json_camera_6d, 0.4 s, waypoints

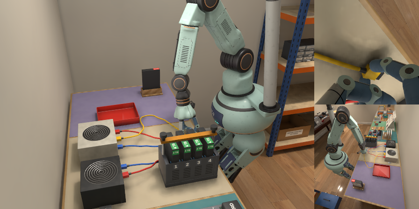R 138 141 1256, 15 95 27, 48 17 -86, 25, tips 0 29 102, 15 5 144, -16 6 144. Base. Camera 757, -2 -87 -49
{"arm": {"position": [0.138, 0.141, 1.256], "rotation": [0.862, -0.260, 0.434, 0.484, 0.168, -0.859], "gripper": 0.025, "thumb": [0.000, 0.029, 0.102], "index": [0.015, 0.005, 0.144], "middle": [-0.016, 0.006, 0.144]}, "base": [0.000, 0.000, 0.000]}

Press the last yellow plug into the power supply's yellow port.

{"arm": {"position": [0.152, 0.140, 1.232], "rotation": [0.795, -0.307, 0.523, 0.582, 0.146, -0.800], "gripper": 0.010, "thumb": [0.000, 0.028, 0.103], "index": [0.004, 0.004, 0.139], "middle": [-0.005, 0.005, 0.139]}, "base": [0.000, 0.000, 0.000]}
